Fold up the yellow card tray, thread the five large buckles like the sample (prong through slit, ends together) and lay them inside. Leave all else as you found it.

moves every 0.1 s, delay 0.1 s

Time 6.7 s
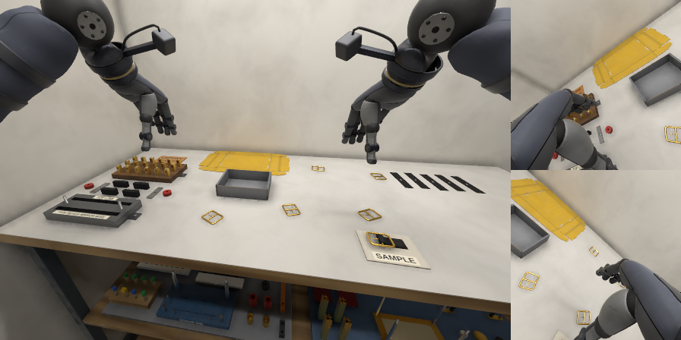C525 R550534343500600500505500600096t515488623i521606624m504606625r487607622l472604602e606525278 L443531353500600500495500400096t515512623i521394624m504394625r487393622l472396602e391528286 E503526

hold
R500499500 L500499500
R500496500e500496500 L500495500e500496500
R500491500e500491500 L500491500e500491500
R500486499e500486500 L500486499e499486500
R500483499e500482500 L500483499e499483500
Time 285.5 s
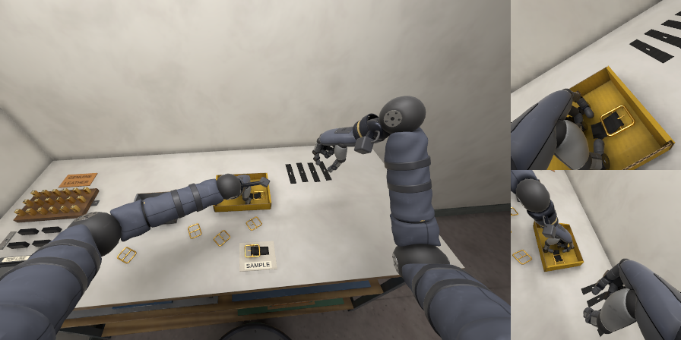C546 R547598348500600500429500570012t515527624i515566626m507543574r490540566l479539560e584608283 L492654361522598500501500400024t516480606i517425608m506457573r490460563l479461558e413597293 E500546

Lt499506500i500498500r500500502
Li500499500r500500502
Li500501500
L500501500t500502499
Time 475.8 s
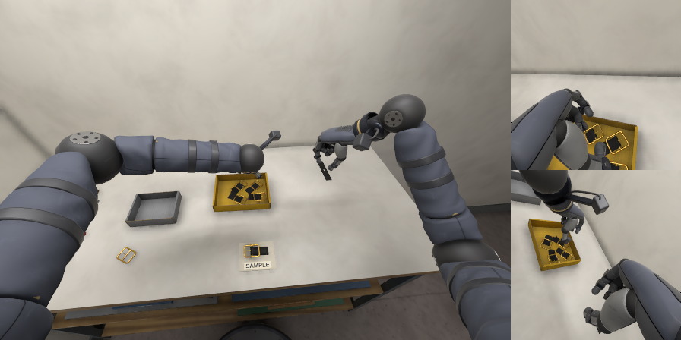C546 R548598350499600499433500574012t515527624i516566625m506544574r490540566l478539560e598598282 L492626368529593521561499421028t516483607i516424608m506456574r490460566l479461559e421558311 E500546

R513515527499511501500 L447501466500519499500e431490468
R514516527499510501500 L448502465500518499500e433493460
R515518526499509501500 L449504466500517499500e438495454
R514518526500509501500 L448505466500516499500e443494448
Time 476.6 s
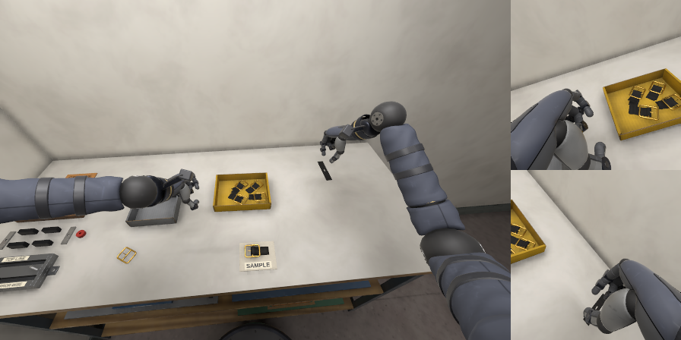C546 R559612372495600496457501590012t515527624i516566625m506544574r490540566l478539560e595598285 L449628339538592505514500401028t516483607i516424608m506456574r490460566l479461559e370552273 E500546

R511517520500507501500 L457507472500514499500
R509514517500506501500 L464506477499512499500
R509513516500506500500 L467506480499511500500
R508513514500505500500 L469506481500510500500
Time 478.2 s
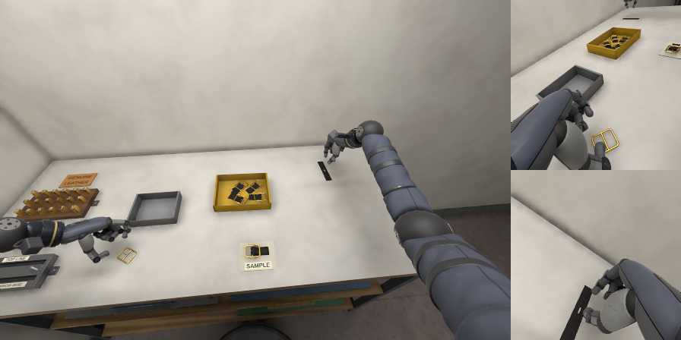C546 R571636395489599497487501599012t515527624i516566625m506544574r490540566l478539560e584596294 L398640305537591480452500412028t516483607i516424608m506456574r490460566l479461559e359555229 E500546

hold
L501514499500496500500
L501527497500493500500
L501529497500494500500
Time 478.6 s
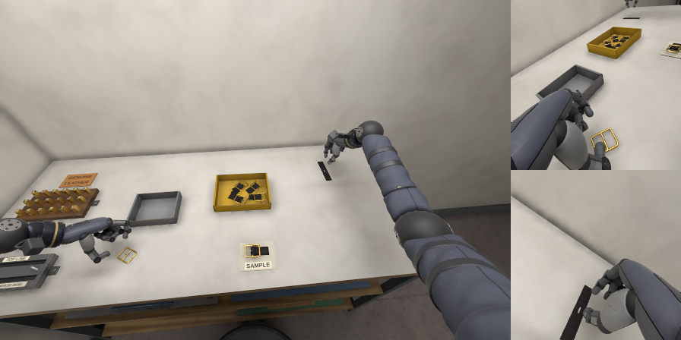C546 R571636395489599497487501599012t515527624i516566625m506544574r490540566l478539560e584596294 L398642305538591481454500411028t516483607i516424608m506456574r490460566l479461559e358555230 E500546

L500524499
L500517500
L500512500e501503508
L500507500e500503504
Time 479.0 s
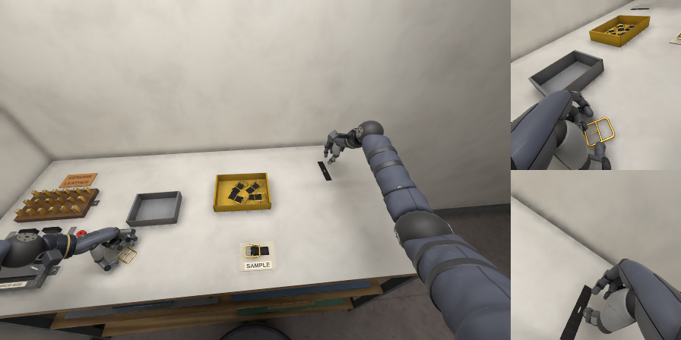C546 R571636395489599497487501599012t515527624i516566625m506544574r490540566l478539560e584596294 L399653304539590482459500409028t516483607i516424608m506456574r490460566l479461559e359555236 E500546

L500504499e500502502
L500503499e500501502
Le500501501
Lt499500500
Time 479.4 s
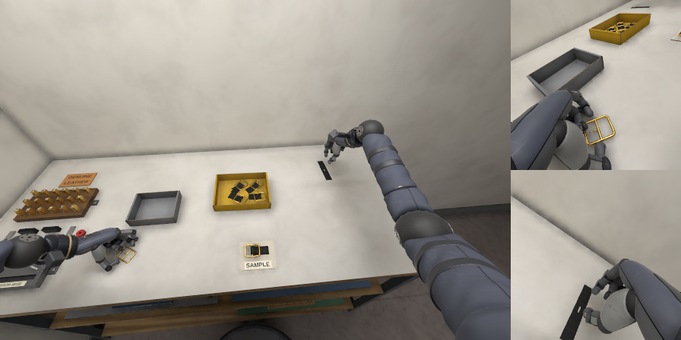C546 R571635395489599497487501599012t515527624i516566625m506544574r490540566l478539560e584596294 L398654305539591483458500409028t517483607i516424607m506456574r490460566l479461559e359555238 E500546

hold
L500503499t500495500i501504500
Li501505500
hold
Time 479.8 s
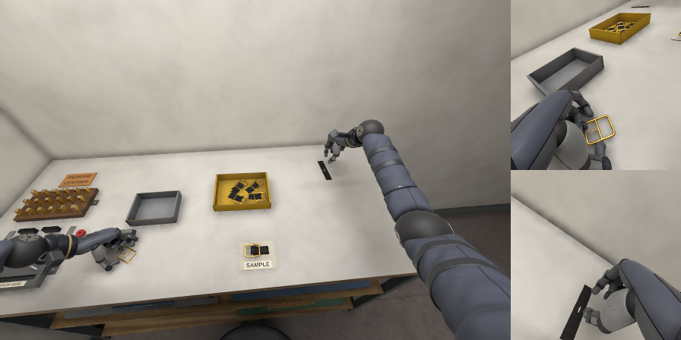C546 R571635395489599497487501599012t515527624i516566625m506544574r490540566l478539560e584596294 L398654305538591483458500409026t517482606i517426607m506456574r490460566l479461559e359555238 E500546

Lt499496500i500505500
Li500504500
Li500504500
Lt498500500i500501500
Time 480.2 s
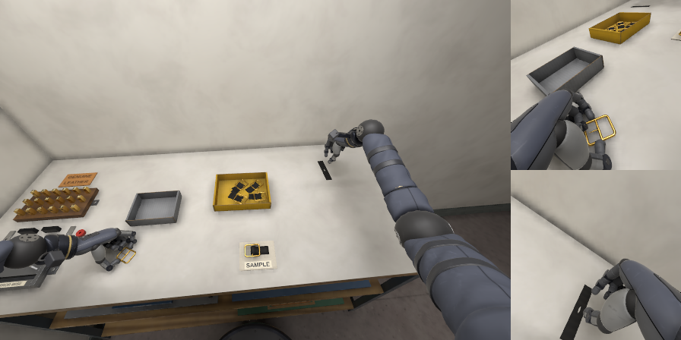C546 R571635395489599497487501599012t515527624i516566625m506544574r490540566l478539560e584596294 L398654305538591482459500409022t518480606i517431607m506456574r490460566l479461559e359555238 E500546

Lt498498499i500503499m500500499r500500499l500500499
Lt499495499i501505498m500500497r500500497l500500497
Ll501500497
Lt499494499i501506499m500500497r500500497
Lm500500497r500500497l501499498
Li501507498m500500497l500500498
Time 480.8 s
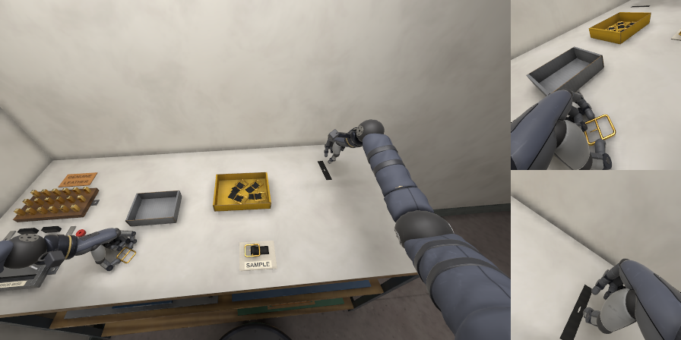C546 R571635395489599497487501599012t515527624i516566625m506544574r490540566l478539560e584596294 L398654305538591482459500409021t518479606i517430607m506456571r490460563l479461556e359555238 E500546

Lm500500497r500500497l500500498
Lm500500497l500500498e500502499
Lm500500497r500499497l500499498
hold
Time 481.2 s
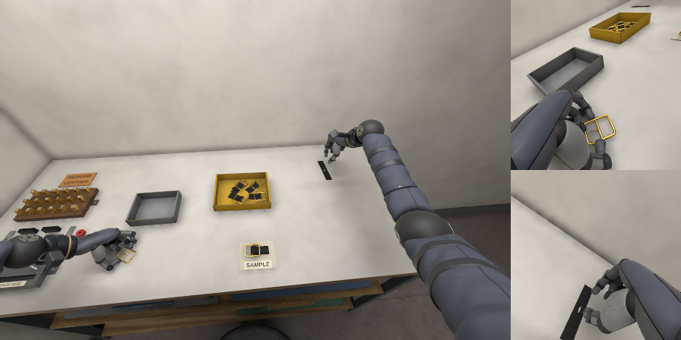C546 R571635395489599497487501599012t515527624i516566625m506544574r490540566l478539560e584596294 L398654305538591482459500409021t518479607i517430607m506456567r491460559l479461554e359555238 E500546

Lm500499498l500499498e501500502
Lm500499498r499499499e501500502
Le501501501
Le501501501
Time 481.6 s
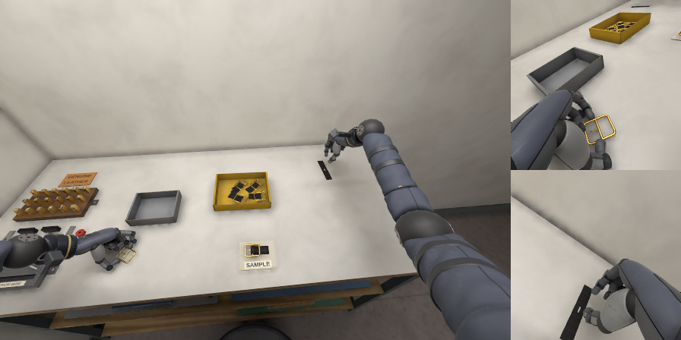C546 R571634395489599498487501599012t515527624i516566625m506544574r490540566l478539560e584595294 L398654305538591482459500409022t518479607i517430607m506455564r490459557l479459551e359555237 E500546

Lr500499499l500499500e501501501
Le501501501
Le501501501
Le501501501
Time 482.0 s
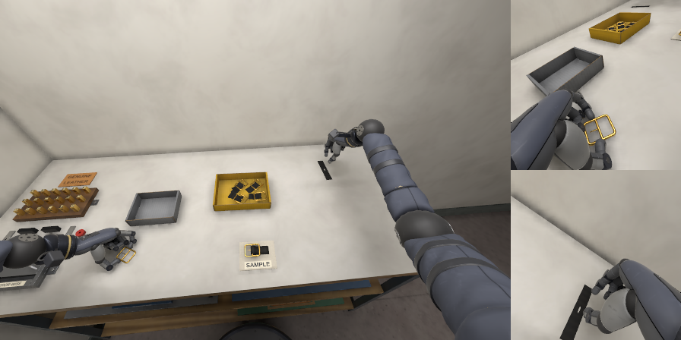C546 R571634395489599497487501599012t515527624i516566625m506544574r490540566l478539560e584596294 L398654305538591482458500409022t518479607i517430607m507455563r490458556l478458551e359555237 E500546

Le501501501
Le501501501
Le501501501
Le501502501
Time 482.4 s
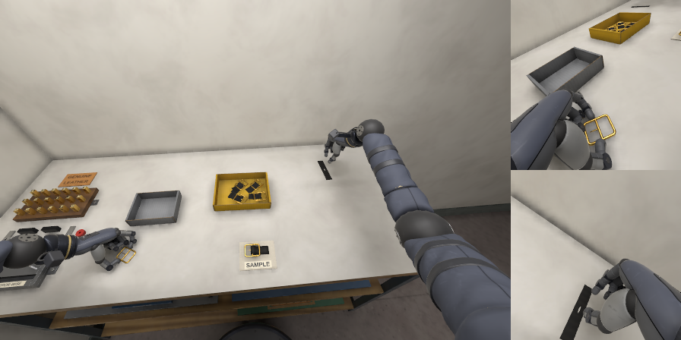C546 R571635395489599497487501599012t515527624i516566625m506544574r490540566l478539560e584596294 L398654305538591482459500409022t518479607i517430607m507455563r490458556l478458551e359556237 E500546

Le501502501
Le501501501
Le501501501
Le501501501
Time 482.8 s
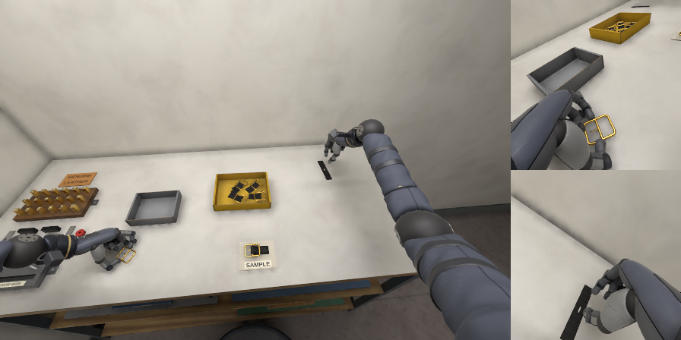C546 R571635395489599497487501599012t515527624i516566625m506544574r490540566l478539560e584596294 L398654305539591482459500409022t518479607i517430607m507455563r490458556l478458551e359556237 E500546

Le501502501
Le501502501
Le501501501
Le501501501
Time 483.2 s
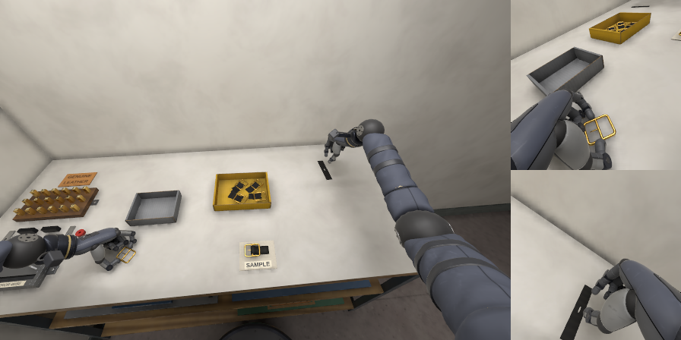C546 R571634395489599497487501599012t515527624i516566625m506544574r490540566l478539560e584596294 L398653305538591482459500409022t518479607i517430607m507455563r490458556l478458551e359556237 E500546

Le501520484
Le501522481
L500503499e502526476
Le502526472
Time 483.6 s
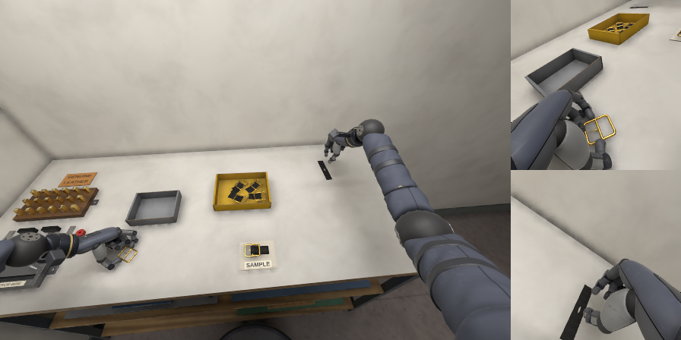C546 R571634395489599497487501599012t515527624i516566625m506544574r490540566l478539560e584596294 L400653305538591482457500410022t518479607i517430607m507455563r490458556l478458551e359557237 E500546

L492502496
L487501494
L486499494
L485497494
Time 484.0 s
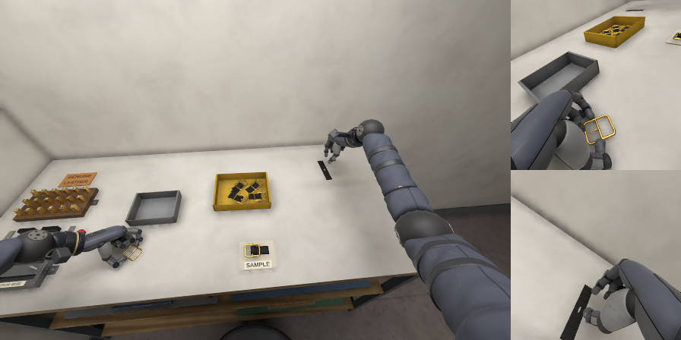C546 R571635395489599497487501599012t515527624i516566625m506544574r490540566l478539560e584596294 L402653306539590481455501411021t518479606i517430608m507455563r490458556l478458551e359561235 E500546

L486495494e500500485
L491493496500497501500e499494491
L497495498500495501500t498497498i501506498r500499499
L501498500500493500500t498499499i500504499m500500501r500500501e498489501
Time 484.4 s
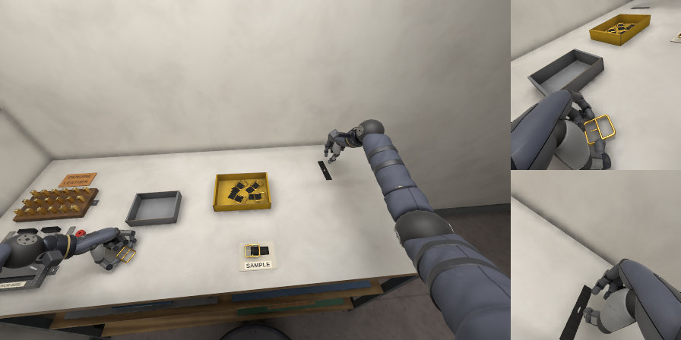C546 R571635395489599497487501599012t515527624i516566625m506544574r490540566l478539560e584596294 L399652304539591483459500409021t518479607i517430608m507455563r490458556l478458551e359561230 E500546

L502500499500488500500m500500502r500500502l501501502
L501500497500481500500m500500503r500501502
L500499495500479500500t500499499i501504499r500501502
L500498496500481500500
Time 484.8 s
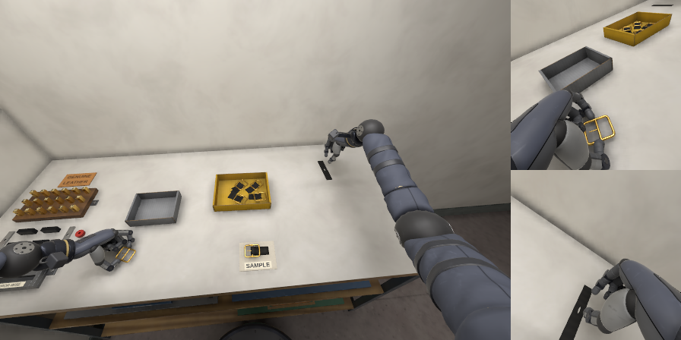C546 R571635395489599497487501599012t515527624i516566625m506544574r490540566l478539560e584595293 L399652304541591490477500403021t516479607i517430608m506455565r490458558l479459553e359560225 E500546

L501498498500484500500
L502499499500485500500
L501500499500486500500
L501500498500486500500
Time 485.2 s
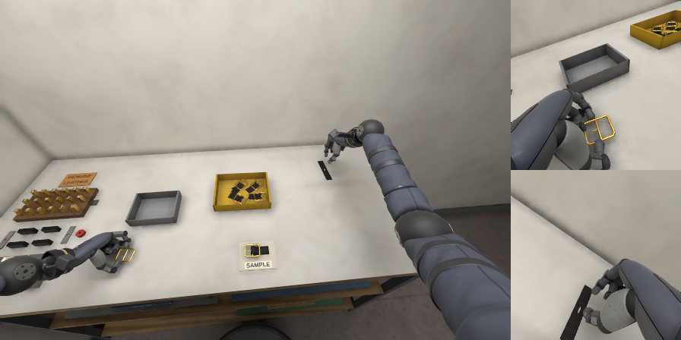C546 R571635395489599497487501599012t515527624i516566625m506544574r490540566l478539560e584596294 L399651303542591501502500400021t516479607i517430608m506455566r490459559l479459553e360562216 E500546

L500499498500486500500
L500499498500485500500
L501500497500481500500
L503500497500477500500e547565459
